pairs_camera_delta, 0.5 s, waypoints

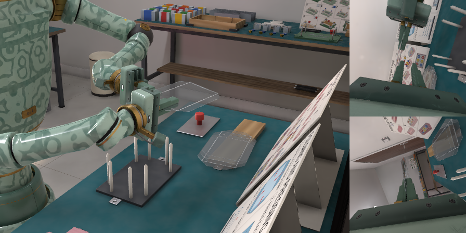R -5 -34 995, 66 -29 69, -9 89 45, 0. L -49 -47 1076, 74 36 -57, -9 89 45, 20. Base. Camera 583, 2 -91 -41

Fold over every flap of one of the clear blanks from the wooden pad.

R: position x=+0 y=+0 z=+0 rotation rx=-0.1 ry=+0.1 rz=+0.1 grip=-1 | L: position x=+7 y=-21 z=-32 rotation rx=+0.0 ry=+0.1 rz=+0.0 grip=-4 | base forward=+0 left=+0 turn_left=+0.0
